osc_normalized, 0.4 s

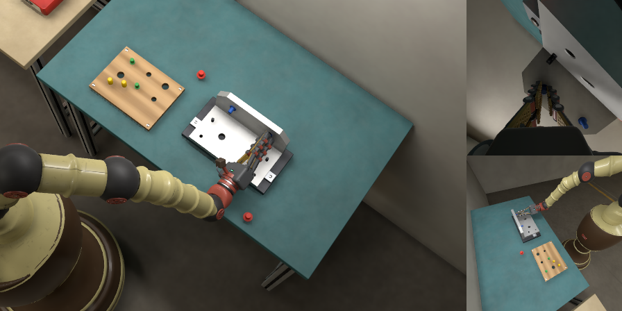R 699 -402 109, 100 3 0, -2 72 -70, 10. Base. Camera 24 -599 1783, 32 13 -94, 62 -78 10

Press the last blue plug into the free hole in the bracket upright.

[-0.034, 0.000, -0.013, -0.009, 0.000, 0.001, 0.62, 0.000, 0.000, 0.000]
